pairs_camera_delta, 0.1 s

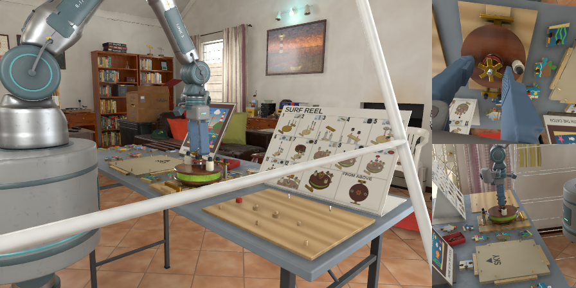R -69 20 1039, -1 99 16, -49 -14 86, 56. Base. Camera 1111, 1 -99 -16

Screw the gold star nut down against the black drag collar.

position x=-10 y=+1 z=-10 rotation rx=+0.2 ry=-31.2 rz=-4.8 | base forward=+0 left=+0 turn_left=+0.0
